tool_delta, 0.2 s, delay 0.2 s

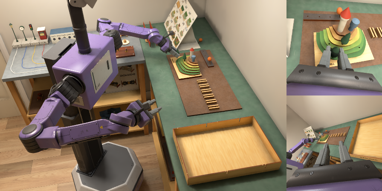R -1 838 864, 63 30 71, 59 40 -70, 30. L 164 1116 1646, 73 67 -10, -12 -1 -99, 24. Base. Camera 2053, -4 67 74, 100 6 0

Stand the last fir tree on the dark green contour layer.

R500500500 L485502511497500503494
